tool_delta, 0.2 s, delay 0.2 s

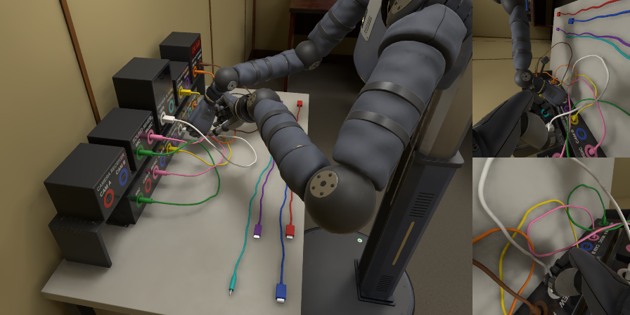R -145 630 950, -54 69 48, -20 45 -87, 0, tips 21 45 123, 17 53 125, 6 45 63, -10 43 56, -22 42 51. L -57 493 761, -74 66 14, -19 1 -98, 18, tips 15 -24 124, 16 -70 126, 6 -44 74, -10 -40 66, -21 -39 59. Base. Camera 673, 0 61 79, 100 0 0

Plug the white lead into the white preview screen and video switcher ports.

R492497507502499498500t496506497i501489496m500500500r500500500l500500500 L500500502500500500500t500500500i500500500m500500500r500500500l500500500 B500500500
